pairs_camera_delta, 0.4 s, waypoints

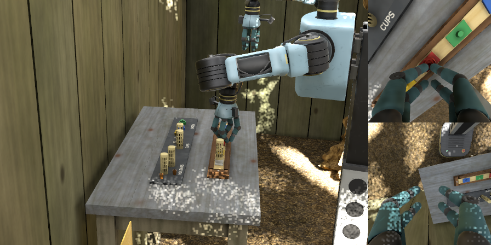R 271 -311 2094, -1 94 35, -31 32 -89, 34, tips 19 -25 131, 19 25 131, -19 25 131, -19 -25 131. L 147 52 1817, -2 93 36, 80 -20 57, 2, tips 19 8 130, 19 -10 130, -19 -9 131, -19 10 131. Base. Camera 734, 1 -94 -35

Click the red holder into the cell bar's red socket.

R: position x=-4 y=+0 z=+2 rotation rx=-0.1 ry=+0.1 rz=-0.2 grip=-1 thumb thumb_x=+0 thumb_y=+0 thumb_z=+0 index index_x=+0 index_y=+0 index_z=+0 middle middle_x=+0 middle_y=+0 middle_z=+0 ring ring_x=+0 ring_y=+0 ring_z=+0 | L: position x=-3 y=-40 z=-17 rotation rx=-1.2 ry=-0.2 rz=-1.1 grip=+32 thumb thumb_x=+0 thumb_y=+17 thumb_z=+2 index index_x=+0 index_y=-15 index_z=+2 middle middle_x=+0 middle_y=-10 middle_z=+0 ring ring_x=+0 ring_y=+9 ring_z=+0 | base forward=+0 left=+0 turn_left=+0.0
